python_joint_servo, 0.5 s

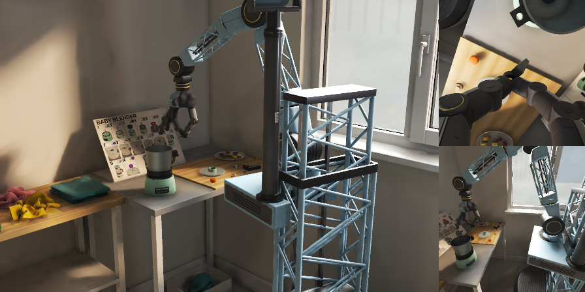R joints -9 16 8 108 -4 56 -19, 624 160 251, 0 -1 -100, 79 62 -1, 0, tips 0 -11 176, 30 94 176, 0 9 179, -30 95 176. Torso joints 440. Base. Camera -1301 1128 776, 83 -49 -27, -51 -86 0
arm.servo_j([-0.159, 0.282, 0.144, 1.881, -0.062, 0.984, -0.331])
arm.gripper.move(0.000)
arm.move_thumb(0.000, -0.011, 0.176)
arm.move_index(0.030, 0.094, 0.176)
arm.move_middle(0.000, 0.009, 0.179)
arm.move_ring(-0.030, 0.095, 0.176)
torso.move(0.440)
base.move(0.000, 0.000, 0.000)

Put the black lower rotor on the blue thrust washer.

arm.servo_j([-0.337, 0.322, 0.169, 1.806, -0.067, 1.021, 0.057])
arm.move_thumb(0.000, 0.011, 0.163)
arm.move_index(0.030, 0.094, 0.177)
arm.move_middle(0.000, -0.027, 0.157)
